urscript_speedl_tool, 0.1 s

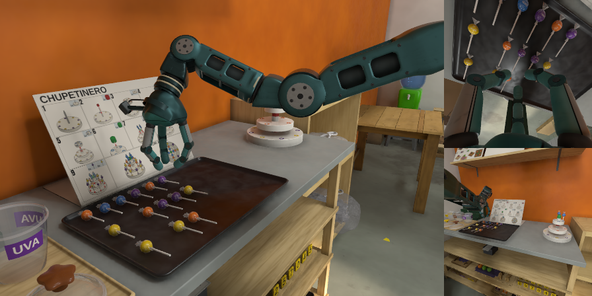R -127 284 732, -1 100 0, 65 0 76, 29, tips 0 -23 152, 20 11 153, -20 11 152. Base. Camera 1237, 0 33 94, 100 1 0

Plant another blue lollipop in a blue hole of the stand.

speedl(in_tool([0.000, 0.000, 0.000, 0.00, 0.00, 0.00]), a=5)
rq_move(204)
set_thumb([0.000, 0.000, 0.000])
set_index([0.000, 0.000, 0.000])
set_middle([0.000, 0.000, 0.000])
set_base([0.248, 0.000, 0.00])
